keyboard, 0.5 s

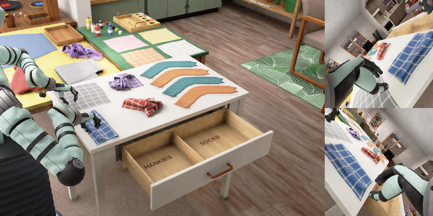R -285 912 1219, 19 96 18, 71 -27 65, 26, tips 13 20 105, 18 59 105, 4 59 105. L -424 912 1437, 23 97 9, -89 25 -38, 26, tips 13 -20 104, 18 -58 105, 3 -59 105. Base. Camera 1853, 1 55 84, 100 -2 0

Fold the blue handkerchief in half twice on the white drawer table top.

R> x1 L> d42 f32 s1 k4 q7 j9 x19 thumb 1 -7 -2 index 0 4 -1 middle 0 3 -1
